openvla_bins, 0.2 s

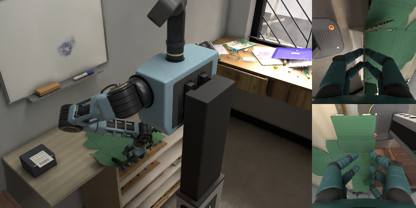R -26 128 1507, -23 92 33, 70 39 -60, 24, tips 18 -20 131, 19 20 131, -19 20 131, -19 -20 131. L -112 249 1395, -28 60 75, -64 -70 32, 0, tips 19 7 130, 19 -7 130, -19 -7 131, -19 7 131. Base. Camera 1865, 0 -84 -55

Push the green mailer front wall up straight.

128 128 128 128 128 128 54 128 128 128 128 128 128 128 128 128 128 128 128 119 128 128 128 125 126 0 128 128 128 128 128 128 128 128 128 128 128 128 128 128 128
